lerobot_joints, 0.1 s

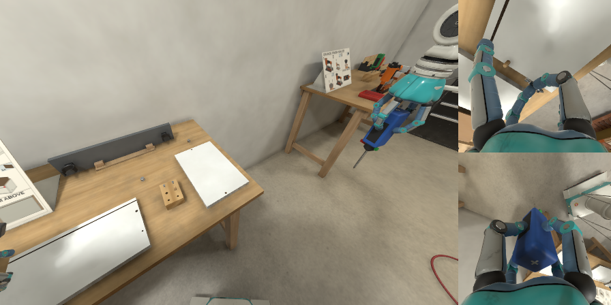R joints 53 54 -54 67 75 -82 -90, 535 -417 257, 1 0 -100, -33 94 0, 34, tips 0 -23 121, 23 0 121, 0 25 122, -24 0 122. L joints -7 75 -51 106 -134 45 -19, 180 481 64, 1 3 -100, 50 -86 -2, 1, tips 0 7 111, 79 0 120, 0 -7 111, -79 0 120. Torso joints 679. Base. Head 2 42. Camera 159 3 480, 74 3 -67, 3 -100 0
{"right_j1.pos": 52.6, "right_j2.pos": 54.5, "right_j3.pos": -53.6, "right_j4.pos": 67.2, "right_j5.pos": 75.2, "right_j6.pos": -81.9, "right_j7.pos": -90.0, "right_grip.pos": 27, "right_thumb_x.pos": 0.0, "right_thumb_y.pos": -23.2, "right_thumb_z.pos": 121.1, "right_index_x.pos": 23.4, "right_index_y.pos": 0.0, "right_index_z.pos": 121.0, "right_middle_x.pos": 0.0, "right_middle_y.pos": 24.7, "right_middle_z.pos": 122.1, "right_ring_x.pos": -24.4, "right_ring_y.pos": 0.0, "right_ring_z.pos": 121.8, "left_j1.pos": -6.6, "left_j2.pos": 75.1, "left_j3.pos": -50.6, "left_j4.pos": 106.5, "left_j5.pos": -134.3, "left_j6.pos": 45.3, "left_j7.pos": -19.3, "left_grip.pos": 0, "left_thumb_x.pos": 0.0, "left_thumb_y.pos": 6.7, "left_thumb_z.pos": 110.9, "left_index_x.pos": 79.4, "left_index_y.pos": 0.0, "left_index_z.pos": 120.3, "left_middle_x.pos": 0.0, "left_middle_y.pos": -7.3, "left_middle_z.pos": 111.0, "left_ring_x.pos": -79.4, "left_ring_y.pos": 0.0, "left_ring_z.pos": 120.1, "t1.pos": 679.2, "forward.pos": 0.0, "left.pos": 0.0, "turn_left.pos": 0.0, "pan.pos": 2.0, "tilt.pos": 42.0}

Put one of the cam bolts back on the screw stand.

{"right_j1.pos": 52.6, "right_j2.pos": 54.5, "right_j3.pos": -53.6, "right_j4.pos": 67.3, "right_j5.pos": 75.2, "right_j6.pos": -81.9, "right_j7.pos": -89.9, "right_grip.pos": 16, "right_thumb_x.pos": 0.0, "right_thumb_y.pos": 14.8, "right_thumb_z.pos": 92.5, "right_index_x.pos": -23.6, "right_index_y.pos": -1.0, "right_index_z.pos": 68.9, "right_middle_x.pos": 2.0, "right_middle_y.pos": -24.3, "right_middle_z.pos": 76.1, "right_ring_x.pos": 23.6, "right_ring_y.pos": -1.0, "right_ring_z.pos": 75.7, "left_j1.pos": -2.6, "left_j2.pos": 72.6, "left_j3.pos": -54.0, "left_j4.pos": 106.2, "left_j5.pos": -135.5, "left_j6.pos": 47.2, "left_j7.pos": -22.8, "left_grip.pos": 0, "left_thumb_x.pos": 0.0, "left_thumb_y.pos": 3.5, "left_thumb_z.pos": 108.8, "left_index_x.pos": 79.3, "left_index_y.pos": 0.0, "left_index_z.pos": 120.4, "left_middle_x.pos": 0.0, "left_middle_y.pos": -1.5, "left_middle_z.pos": 108.0, "left_ring_x.pos": -79.3, "left_ring_y.pos": 0.0, "left_ring_z.pos": 119.6, "t1.pos": 679.8, "forward.pos": 0.1, "left.pos": 0.0, "turn_left.pos": 0.0, "pan.pos": 1.9, "tilt.pos": 42.0}
